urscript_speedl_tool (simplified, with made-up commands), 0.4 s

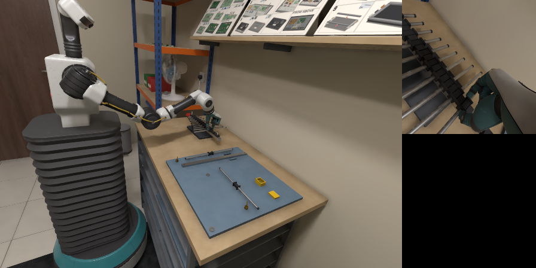R 101 460 1091, -2 100 1, 66 0 75, 16, tips 14 26 124, 15 68 125, 6 45 63, -10 43 55, -22 41 51. Base. Camera 542, 4 42 91, 100 -9 0

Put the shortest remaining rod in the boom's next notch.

speedl(in_tool([-0.001, 0.000, 0.004, 0.00, 0.00, 0.00]), a=5)
rq_move(255)
set_thumb([0.000, 0.000, 0.000])
set_index([0.000, 0.000, 0.000])
set_middle([0.000, 0.000, 0.000])
set_ring([0.000, 0.000, 0.000])
set_little([0.000, 0.000, 0.000])
set_base([0.000, 0.000, 0.000])
